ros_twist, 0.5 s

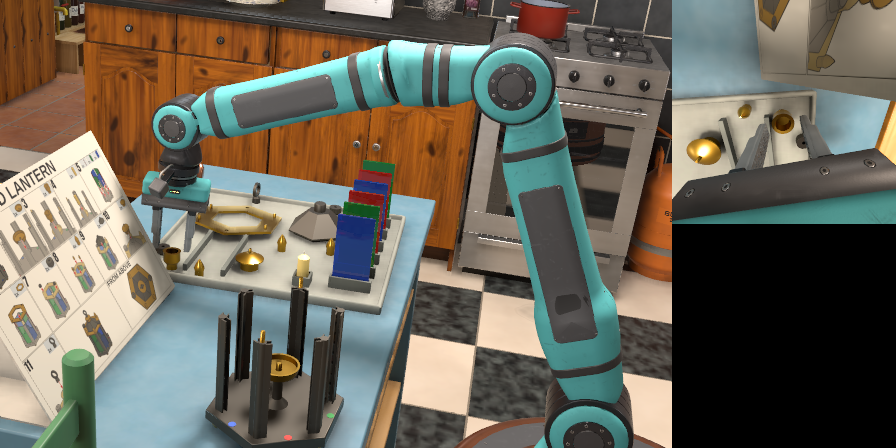R 748 -324 60, 7 -1 -100, 98 -19 7, 44. Camera 789 1118 731, -21 -89 -39, -98 19 8

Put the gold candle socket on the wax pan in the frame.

twist: {linear: {x: 0.000, y: 0.001, z: -0.018}, angular: {x: 0.00, y: 0.00, z: 0.00}}
gripper: {position: 0.044}
